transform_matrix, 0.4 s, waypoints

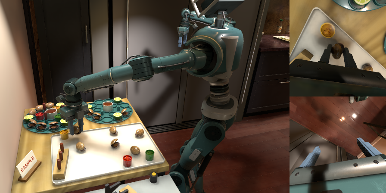R 324 -451 258, 0 0 -100, 0 100 0, 110. L 483 557 50, 0 1 -100, -32 -95 -1, 35. Base. Camera -159 1307 671, 36 -83 -42, -91 -41 4
right matrix: -1.000 0.000 -0.001 0.324 0.000 1.000 -0.001 -0.451 0.001 -0.001 -1.000 0.258; gripper: 0.110
left matrix: 0.946 -0.324 -0.004 0.483 -0.324 -0.946 0.007 0.557 -0.006 -0.006 -1.000 0.050; gripper: 0.035
base: 0.000 0.000 0.000

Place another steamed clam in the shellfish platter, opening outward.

right matrix: -1.000 0.000 0.000 0.324 0.000 1.000 0.000 -0.451 0.000 0.000 -1.000 0.258
left matrix: 0.933 -0.359 -0.005 0.475 -0.359 -0.933 0.007 0.479 -0.007 -0.005 -1.000 0.089; gripper: 0.031
